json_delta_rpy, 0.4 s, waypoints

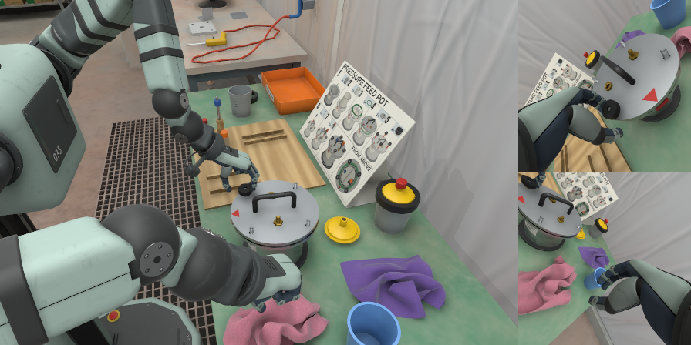R 470 -311 259, 0 0 -100, 91 42 0, 22, tips 13 22 105, 20 56 105, 5 56 105, -8 34 56. L 452 47 166, 1 1 -100, -100 -1 -1, 41, tips 12 -14 105, 18 -71 106, 5 -65 106, -9 -34 55. Camera 427 -577 719, 9 77 -63, 99 -14 -3

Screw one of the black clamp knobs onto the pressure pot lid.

{"right": {"position": {"x": -1.8, "y": -4.4, "z": -0.4}, "rotation": {"roll": 0.1, "pitch": 0.0, "yaw": -0.1}, "thumb": {"thumb_x": 0.0, "thumb_y": -0.5, "thumb_z": 0.1}, "index": {"index_x": 0.0, "index_y": 0.1, "index_z": 0.0}, "middle": {"middle_x": 0.0, "middle_y": -0.6, "middle_z": 0.0}, "ring": {"ring_x": -0.1, "ring_y": 0.0, "ring_z": 0.2}}, "left": {"position": {"x": 23.7, "y": -16.8, "z": -0.2}, "rotation": {"roll": -0.1, "pitch": 0.2, "yaw": -0.6}, "grip": 0.46, "thumb": {"thumb_x": 0.3, "thumb_y": -0.1, "thumb_z": -0.3}, "index": {"index_x": 1.5, "index_y": 6.8, "index_z": -0.1}, "middle": {"middle_x": -0.2, "middle_y": 1.2, "middle_z": -0.5}, "ring": {"ring_x": 0.0, "ring_y": 0.0, "ring_z": 0.1}}}
